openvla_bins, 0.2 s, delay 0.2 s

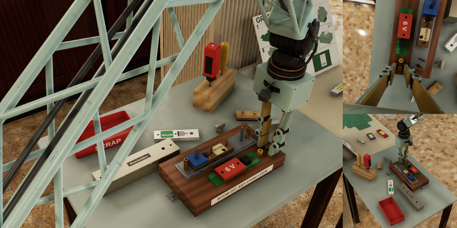R 275 82 1026, 0 78 63, -56 -52 64, 30. Base. Camera 778, 0 -78 -63

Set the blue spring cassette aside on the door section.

128 115 117 128 128 128 84 128 128 128
